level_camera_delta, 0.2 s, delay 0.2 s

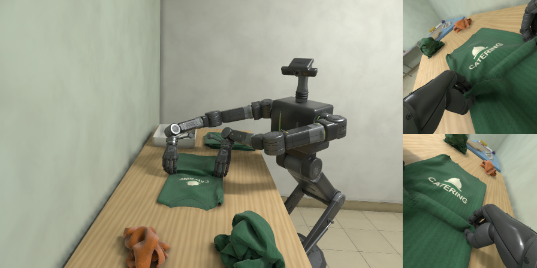R -111 661 1478, 10 99 -4, -8 -3 -100, 7, tips 17 41 121, 21 62 124, 4 65 124, -13 63 122, -28 64 110. L 114 660 1461, -11 99 -1, 23 3 97, 7, tips 17 -42 120, 20 -63 124, 4 -64 124, -13 -63 122, -28 -64 109. Base. Camera 678, 1 29 96, 100 -5 0

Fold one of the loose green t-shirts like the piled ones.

R500502501500500500493t502523489i500484495m500490497r500497500l500497500 L500501500500500500493t502477489i499517494m501510497r500503500l500502500 B500500500
